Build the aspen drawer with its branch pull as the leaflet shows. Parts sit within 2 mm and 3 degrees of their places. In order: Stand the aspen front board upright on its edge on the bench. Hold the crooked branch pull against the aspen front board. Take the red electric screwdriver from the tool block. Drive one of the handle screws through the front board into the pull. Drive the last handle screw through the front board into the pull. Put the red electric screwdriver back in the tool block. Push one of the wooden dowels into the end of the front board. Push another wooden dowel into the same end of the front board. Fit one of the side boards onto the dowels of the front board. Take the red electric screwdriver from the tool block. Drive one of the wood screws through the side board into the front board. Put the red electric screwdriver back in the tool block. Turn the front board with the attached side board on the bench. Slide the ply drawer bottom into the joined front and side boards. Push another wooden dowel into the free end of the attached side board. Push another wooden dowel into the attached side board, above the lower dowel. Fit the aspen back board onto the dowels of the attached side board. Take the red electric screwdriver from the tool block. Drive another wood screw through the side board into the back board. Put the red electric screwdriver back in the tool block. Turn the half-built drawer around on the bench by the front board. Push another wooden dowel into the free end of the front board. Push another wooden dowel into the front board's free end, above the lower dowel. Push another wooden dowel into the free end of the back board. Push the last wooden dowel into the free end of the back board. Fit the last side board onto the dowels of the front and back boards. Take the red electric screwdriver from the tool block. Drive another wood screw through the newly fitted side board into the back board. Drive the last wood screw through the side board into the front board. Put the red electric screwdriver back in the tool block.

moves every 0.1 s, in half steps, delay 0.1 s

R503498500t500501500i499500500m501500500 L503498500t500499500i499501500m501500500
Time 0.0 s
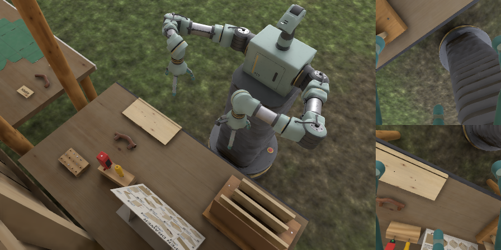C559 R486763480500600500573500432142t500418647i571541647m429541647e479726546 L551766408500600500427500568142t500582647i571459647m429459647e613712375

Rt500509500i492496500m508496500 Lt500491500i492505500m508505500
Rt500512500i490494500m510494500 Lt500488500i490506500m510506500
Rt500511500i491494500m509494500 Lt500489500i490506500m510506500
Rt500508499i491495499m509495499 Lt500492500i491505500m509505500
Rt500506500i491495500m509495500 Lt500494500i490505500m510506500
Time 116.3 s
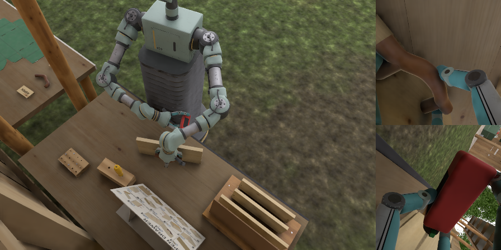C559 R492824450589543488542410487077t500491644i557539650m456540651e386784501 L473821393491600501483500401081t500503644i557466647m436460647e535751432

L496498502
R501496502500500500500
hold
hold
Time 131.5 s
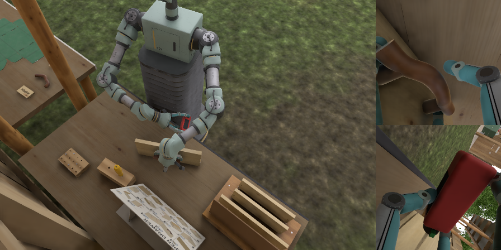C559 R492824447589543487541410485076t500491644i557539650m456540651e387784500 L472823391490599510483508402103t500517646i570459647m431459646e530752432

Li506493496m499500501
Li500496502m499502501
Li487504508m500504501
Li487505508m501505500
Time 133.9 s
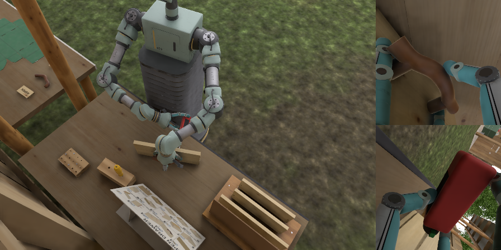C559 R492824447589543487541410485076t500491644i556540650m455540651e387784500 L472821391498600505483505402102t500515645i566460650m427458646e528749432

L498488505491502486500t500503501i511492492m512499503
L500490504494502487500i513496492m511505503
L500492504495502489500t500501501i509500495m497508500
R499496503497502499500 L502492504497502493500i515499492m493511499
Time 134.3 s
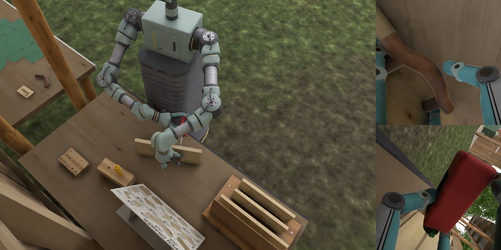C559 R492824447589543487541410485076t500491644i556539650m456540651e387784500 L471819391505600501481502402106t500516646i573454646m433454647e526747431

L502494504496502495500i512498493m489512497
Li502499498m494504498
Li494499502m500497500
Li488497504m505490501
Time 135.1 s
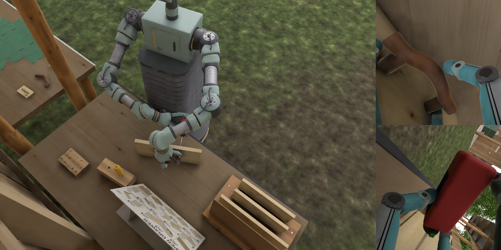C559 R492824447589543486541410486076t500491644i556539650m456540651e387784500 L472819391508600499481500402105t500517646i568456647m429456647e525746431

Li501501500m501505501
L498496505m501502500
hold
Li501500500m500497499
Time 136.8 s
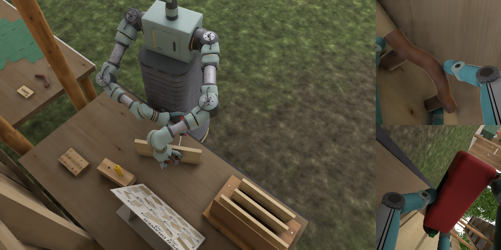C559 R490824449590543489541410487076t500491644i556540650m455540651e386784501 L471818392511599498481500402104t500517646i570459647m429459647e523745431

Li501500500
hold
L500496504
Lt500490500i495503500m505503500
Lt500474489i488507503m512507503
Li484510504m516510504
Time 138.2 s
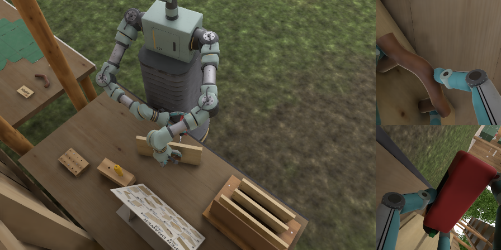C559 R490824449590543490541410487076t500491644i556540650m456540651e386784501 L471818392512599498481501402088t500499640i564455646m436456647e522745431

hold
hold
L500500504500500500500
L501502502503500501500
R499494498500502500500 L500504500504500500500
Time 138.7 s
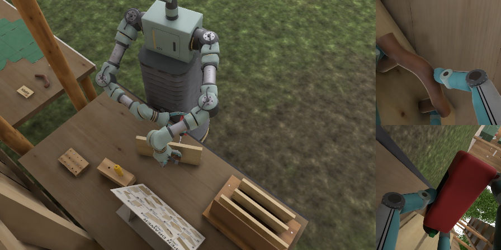C559 R490824449590543490541410487076t500491644i556540650m456540651e386784501 L471818392511599498481501402088t500499640i564455646m436456646e522745431

L500504500505500502500
R501496497 L499506498508500503500
R501496497499504498500 L499508498509500505500
R500496496 L500508496509500505500
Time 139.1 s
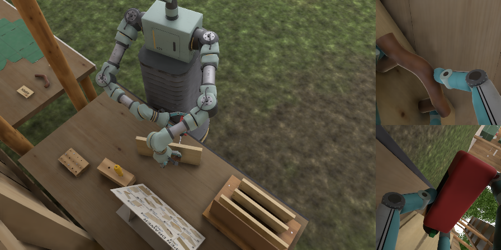C559 R490824448590543489542410486076t500491644i556540650m456540651e386784500 L471818391511599501481503402088t500499640i564455646m436456646e521746431

R501496497 L500508496509500505500
R501496497 L500508496509500505500
R501496497500502500500 L499510498510500507500
L499510498510500507500
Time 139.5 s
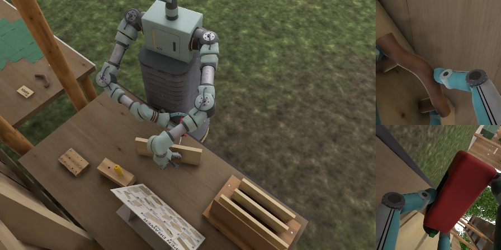C559 R491824447590542488541410486076t500491644i556539650m456540651e386784501 L471820390509599507480508402089t500499640i564455646m436456646e518747431

R502496499 L499508498508500507500
R502496499498502501500 L500508500507500506500
L500506500
L501504502504500503500
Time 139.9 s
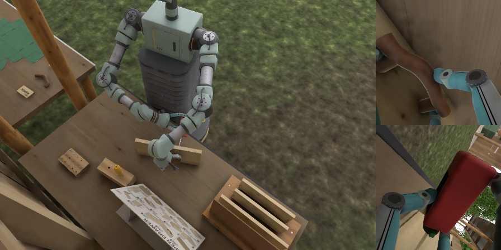C559 R491824447590543487541410486076t500491644i556540650m455540651e387784500 L470821389507599511480513403089t500499639i564455646m436456646e515748432

R499494503500502500500
hold
hold
R499496503
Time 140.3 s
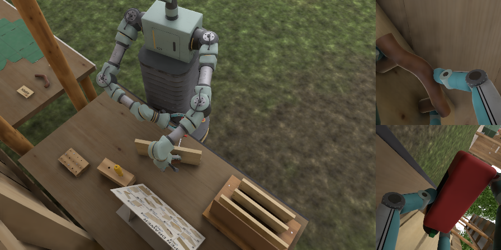C559 R491824447589543487541410486076t500491644i556540650m455540651e387784500 L470821389507599513480514403089t500499639i564455646m436456646e514748432

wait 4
L500502504500500504500
hold
L502502504501500506500
R500496504 L502502504499500507500
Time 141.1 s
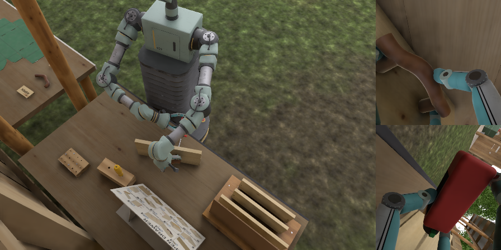C559 R491824447589543487541410486076t500491644i556540650m455540651e387784500 L470821389507599514480515403089t500499639i564455646m436456646e514748432

L502502504500500509500
hold
L502502504
R502496504500498500500
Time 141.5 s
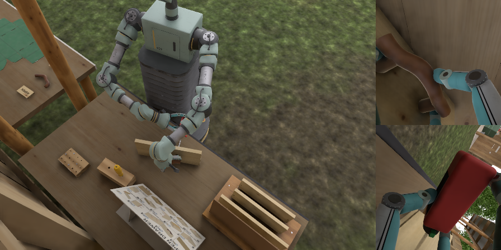C559 R491824447589543486541410486076t500491644i556540650m455540651e387784500 L470822389504599514479515403089t500499639i564454646m436456646e515749432

hold
hold
hold
hold
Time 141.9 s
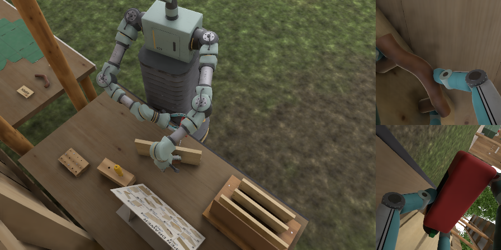C559 R491824447589543487541410486076t500491644i556540650m455540651e387784500 L470822389504599514479515403089t500499639i564454646m436456646e515749432

R498496501
hold
R497494499 L500500504498498501500
R499494498
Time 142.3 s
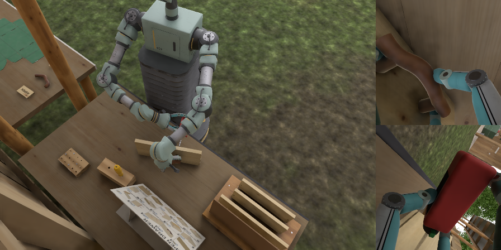C559 R491824447589543487541410486076t500491644i556540650m455540651e387784500 L470822389504599514479515403089t500499639i564454646m436456646e515749432

R499494498 L501500506
R499494498 L502500508499496503500
R498496496497502499500
L502500510499494503500
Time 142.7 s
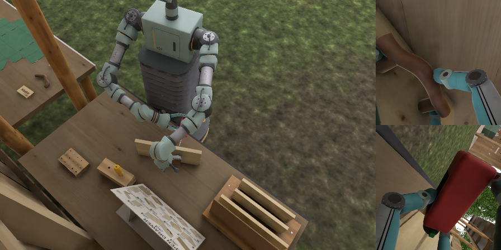C559 R491824446589543487541410486076t500491644i556540650m456540651e387784500 L470822389504599514480514403089t500499639i564455646m436455646e515749432

R497496495 L502502510499492503500
L503502512
R495494494
L503502512501494502500
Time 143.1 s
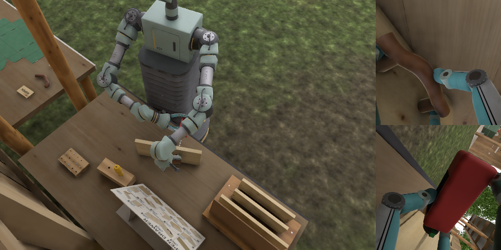C559 R491824446590543487541410487076t500491644i557540650m456540651e387784500 L471822389503599514482514403089t500499639i565456646m437454646e517749432

hold
R496494491498504501500 L501502513501494502500
hold
hold
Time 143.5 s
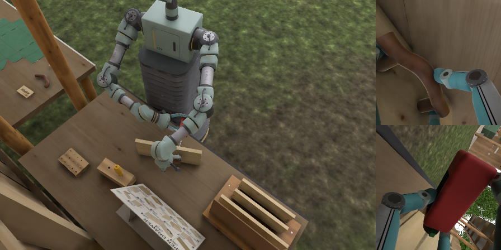C559 R491824446590543487541410487076t500491644i557539650m456540651e387784500 L471822389503599514482514403088t500499639i565457646m437454646e517749432

R494496492
hold
hold
L501502513501494502500
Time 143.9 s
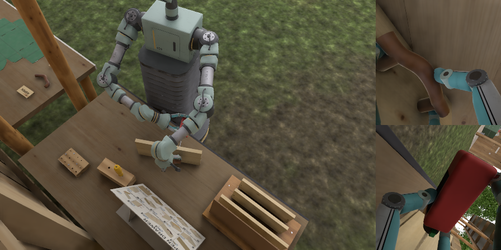C559 R492825446589543487541410487076t500491644i557539650m456540651e387784500 L471822389503599514483514402088t500500640i565458646m437454646e517749432

R493494490
hold
L501502513501494502500
R492494488 L502502514501492502500
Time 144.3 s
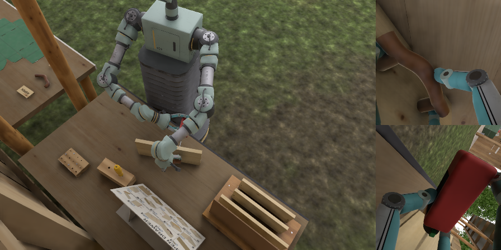C559 R491825446589543487541410487076t500491644i557539650m456540651e388784500 L471822389502599513483514402088t500500640i565458646m437454646e518749432

hold
L502502514501492502500
R494494487 L502502514
hold
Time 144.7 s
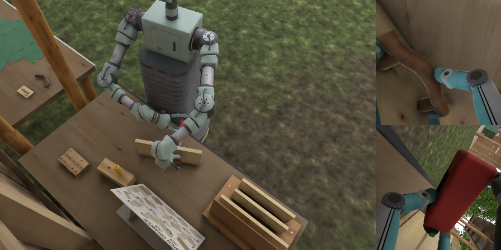C559 R491825446589543487541410487076t500491644i557539650m456540651e388784500 L471822389502599513485513402087t500500640i566460646m438454646e518749432

hold
hold
hold
hold
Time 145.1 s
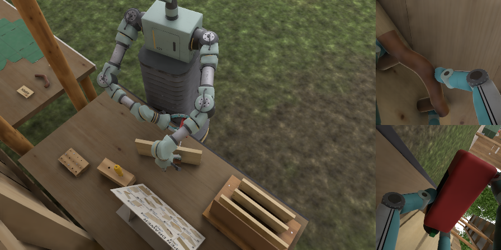C559 R491825446589543487541410487076t500491644i557539650m456540651e388784500 L471822389502599513485513402087t500501640i566460646m438454646e519749432

hold
R494492492
hold
hold
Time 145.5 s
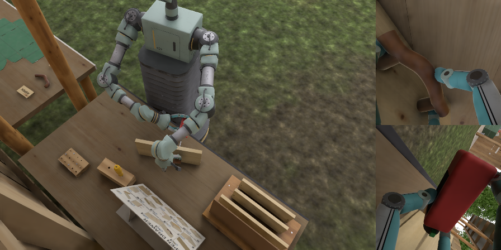C559 R491825446589543487541410487076t500491644i557539650m456540651e388784500 L471822389502599513485513402087t500501640i566460646m438454646e519749432

R494494492
hold
hold
hold
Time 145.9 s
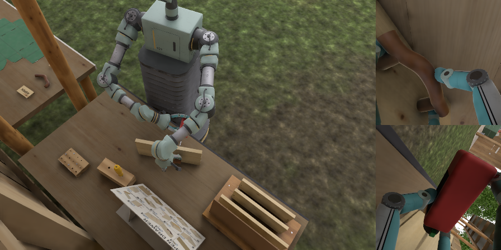C559 R491825446589543487541410487076t500491644i557539650m456540651e388784500 L471822389502599513485513402087t500500640i566460646m438454646e519749432

hold
hold
hold
hold
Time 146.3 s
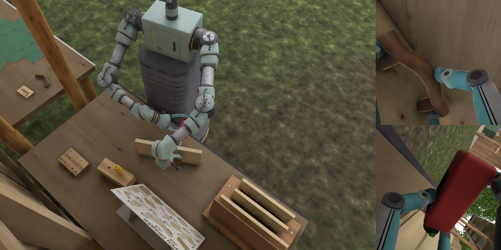C559 R491825446589543487541410487076t500491644i557539650m456540651e388784500 L471822389502599513485513402087t500500640i566460646m438454646e519749432

hold
hold
R494494492
hold
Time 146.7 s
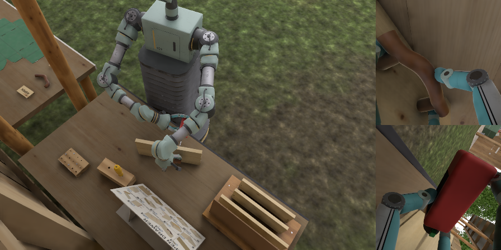C559 R491825446589543487541410487076t500491644i557539650m456540651e388784500 L471822389502599513485513402087t500500640i566460646m438453646e519749432

hold
hold
R494492492
hold
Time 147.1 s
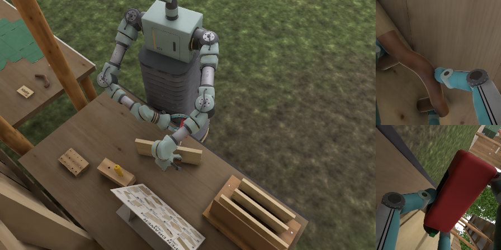C559 R491825445589543487541410487076t500491644i557539650m456540651e388784500 L471822389502599513485513402087t500500640i566460646m438453646e519749432

hold
R494494492
hold
R494494492
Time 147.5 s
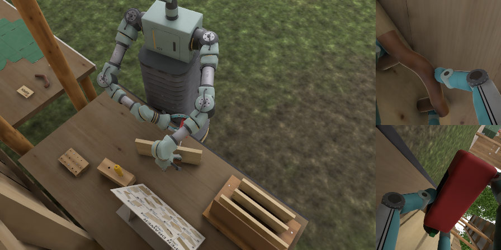C559 R491825445589543487541410487076t500491644i557539650m456540651e388784500 L471822389502599513485513402087t500500640i566460646m438453646e519749432

hold
hold
hold
hold
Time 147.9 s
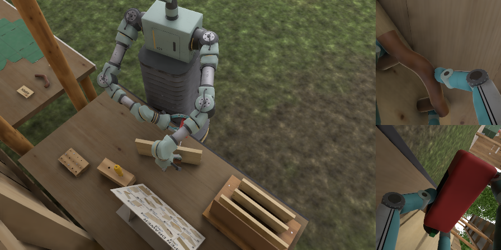C559 R491825445589543487541410487076t500491644i557539650m456540651e388784500 L471822389502599513485513402087t500500640i566460646m438453646e519749432

hold
R494494492
hold
hold
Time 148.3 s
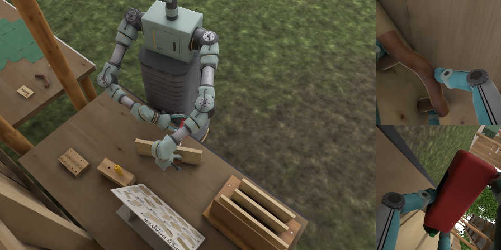C559 R491825445589543487541410487076t500491644i557539650m456540651e388784500 L471822389502599513485513402087t500500640i566460646m438453646e519749432

R494492492
hold
hold
hold
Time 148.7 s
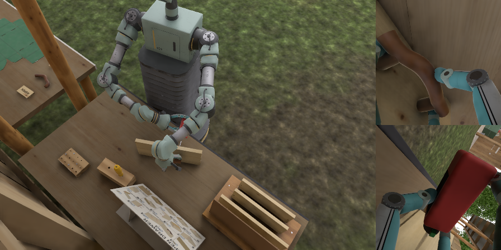C559 R491825445589543487541410487076t500491644i557539650m456540651e388784500 L471822389502599513485513402087t500500640i566460646m438453646e519749432

R494494492
hold
hold
hold
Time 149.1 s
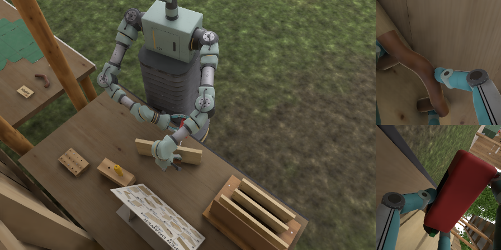C559 R491825445589543487542410487076t500491644i557539650m456540651e388784499 L471822389502599513485513402087t500500640i566460646m438453646e519749432

R494492492
hold
hold
R494494492
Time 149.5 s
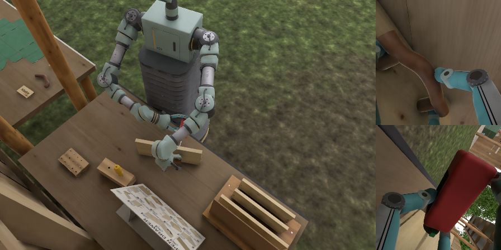C559 R491825445589543487541410487076t500491644i557539650m456540651e388784499 L471822389502599513485513402087t500500640i566460646m438453646e519749432

hold
R493494490
hold
R494492492
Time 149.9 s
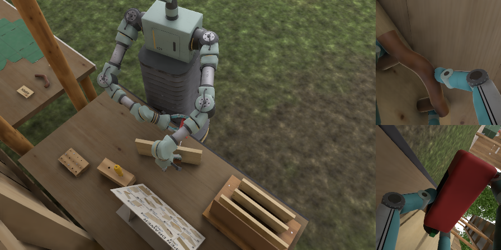C559 R491825445589543487542410487076t500491644i557539650m456540651e388784499 L471822389502599513485513402087t500500640i566460646m438453646e519749432

hold
hold
hold
hold
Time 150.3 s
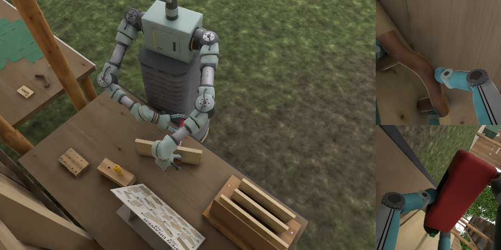C559 R491825445589544487542410487076t500491644i557539650m457540651e388784499 L471822389502599513485513402087t500500640i566460646m438453646e519749432

hold
R493494490
hold
R494494492
hold
R494492492
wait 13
R495492494 L500502509503498501500
R496490495 L499502507503502501500
R497490499499502498500 L497502504503504501500
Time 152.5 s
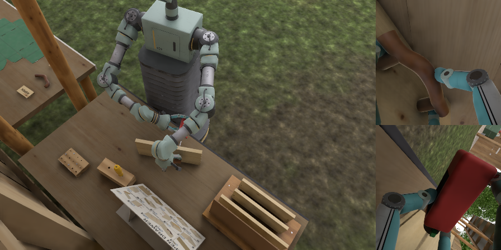C559 R491825445589544487542410487076t500491643i557539650m457540651e388784499 L471822389502599513485513402087t500500640i566460646m438454646e519749432

R496492502 L496502502501506502500
R498492505501500497500 L496500502501508502500
R498494510 L496500500498508501500
hold
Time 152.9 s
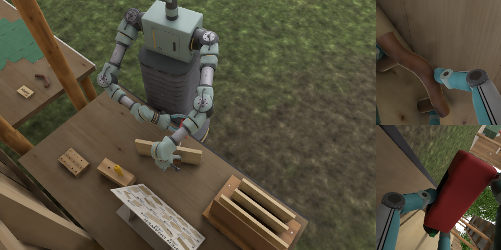C559 R491825445589544487542410486076t500491644i556539650m456540651e388783499 L471822389503599515482515403088t500499639i565457646m437454646e517749432

hold
hold
hold
R499494503
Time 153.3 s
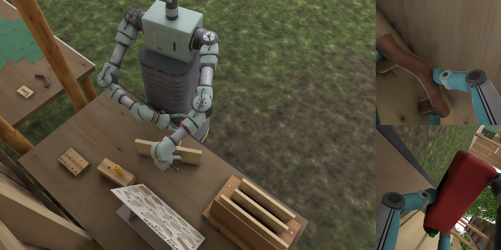C559 R491824446589543487541410486076t500491644i556539650m456540651e388784500 L471822389503599514480515403090t500498639i564454646m436455646e516749432

hold
hold
R501496506
R501496513
R503496525
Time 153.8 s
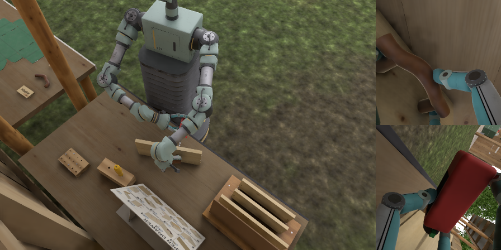C559 R491824446589543487541410486076t500491644i556539650m456540651e387784500 L471822389503599515480515403090t500498639i564454646m436455646e516749432

R504494536499500498500
R499482545499502494500
R493464545498506486500
R476434533496514473500
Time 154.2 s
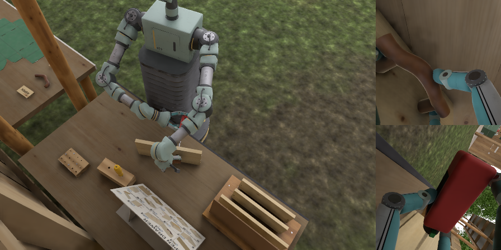C559 R492824450590542486540409486076t500491644i556539650m456540651e385784501 L471822389503599515480515403090t500498639i564454646m436455646e516749432

R457404520497522460500
R439382502498530448500
R424370489501534440500
R411372475504536438500
